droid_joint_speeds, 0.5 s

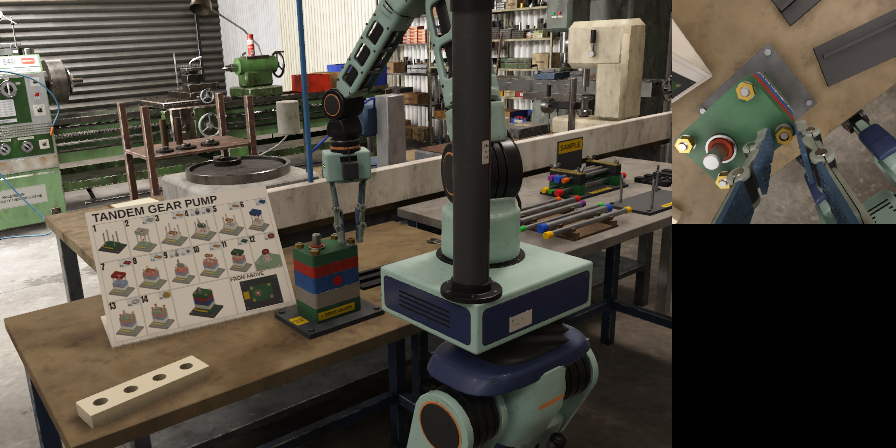R joints 23 16 27 126 -12 41 -143, 403 7 193, 0 -1 -100, -42 -91 1, 27. Torso joints 425. Base. Camera -723 800 608, 80 -54 -27, -57 -82 -5

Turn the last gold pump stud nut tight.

[-0.14, -0.01, -0.16, -0.01, 0.07, 0.00, 0.75, 0.89, 0.000, 0.000, 0.000, 0.000]
